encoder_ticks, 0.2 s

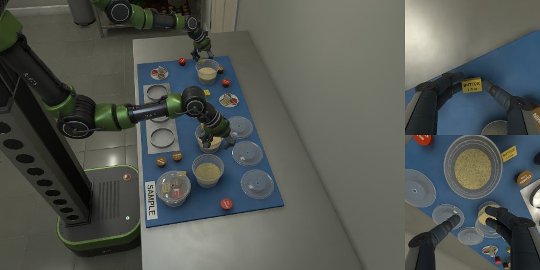R joints 2 8 92 -15 -60 -143, 602 -241 150, 11 13 -99, -85 53 -2, 44, tips 0 -31 145, 12 31 146, -12 31 146. L joints 18 30 40 29 -40 109, 661 409 35, 6 25 -97, 86 -50 -8, 32, tips 0 25 145, 12 -23 146, -12 -24 146. Torso joints 821. Base. Camera 425 -848 985, 12 61 -78, 98 -17 2
2066,2143,3090,1878,1363,420,44,0,-31,145,12,31,146,-12,31,146,2255,2390,2507,2374,1593,3287,32,0,25,145,12,-23,146,-12,-24,146,821,0,0,2048

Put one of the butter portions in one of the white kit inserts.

2066,2143,3090,1878,1363,420,45,0,-32,145,12,30,146,-12,30,146,2256,2387,2518,2370,1587,3292,14,0,20,144,12,-20,146,-12,-20,146,821,0,0,2048
